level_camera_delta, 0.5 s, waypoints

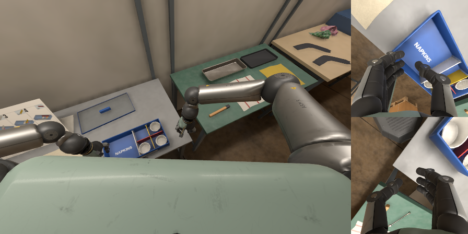R 62 694 280, -2 100 0, -94 -2 34, 30, tips 0 -25 145, 23 23 147, 0 23 147, -23 23 147. L -393 679 127, 0 100 1, 34 0 94, 22, tips 0 21 145, 23 -20 147, 0 -19 146, -23 -19 147. Base. Camera 823, 0 88 47, 100 0 0

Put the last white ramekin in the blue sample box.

R433502536500514497500t500501501i500500500m500500500r500500500 L500500499t500500500i500500500m500500499r500500500
